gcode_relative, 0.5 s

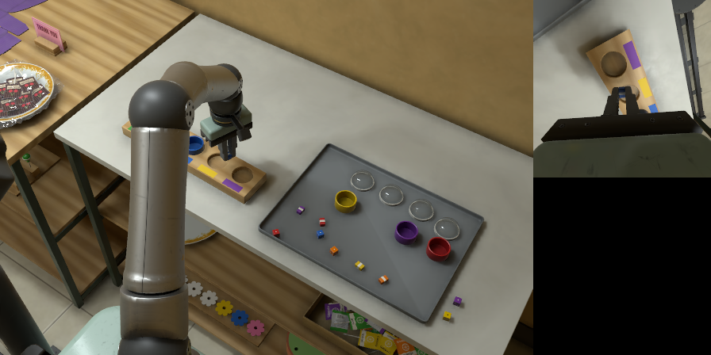R 568 242 76, 0 0 -100, -92 38 0, 11. Base. Camera -213 -367 1181, 54 34 -77, 55 -84 1

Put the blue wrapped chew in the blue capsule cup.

G91 G1 X2.2 Y93.1 Z-4.6 A-0.3 B-0.2 C16.8 S7.4
